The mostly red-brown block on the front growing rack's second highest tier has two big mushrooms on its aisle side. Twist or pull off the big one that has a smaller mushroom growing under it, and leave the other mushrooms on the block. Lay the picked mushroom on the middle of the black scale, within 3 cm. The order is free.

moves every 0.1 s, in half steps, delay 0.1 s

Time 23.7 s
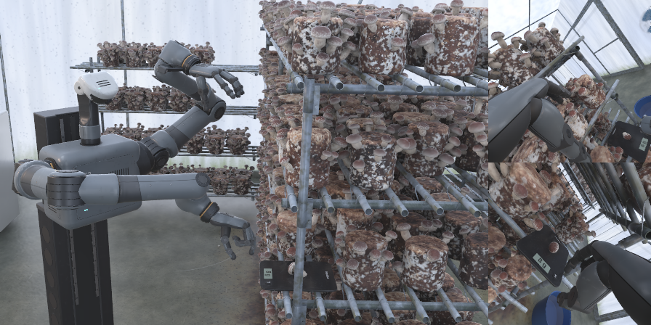C517 R502676592525593473597475504022t516520623i526573625m506544574r487540567e394616556 L482576644541589479426546550096t517513622i529394623m506393624r482393621e471600735

done
